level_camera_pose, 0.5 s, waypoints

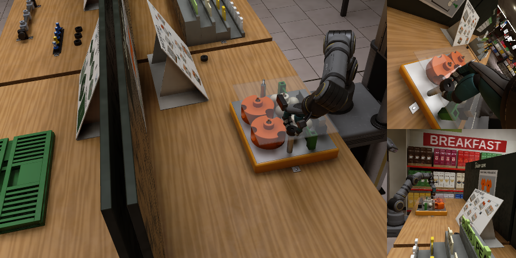R 234 809 865, 0 100 0, -47 0 88, 23, tips 11 23 104, 17 60 105, 3 56 105. Base. Camera 949, -5 67 74, 100 8 0
R558702466500600500453500588023t500500500i500500500m500500500 B500500500

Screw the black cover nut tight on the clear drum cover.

R558702465500600500447500585025t500498500i500502500m500502500
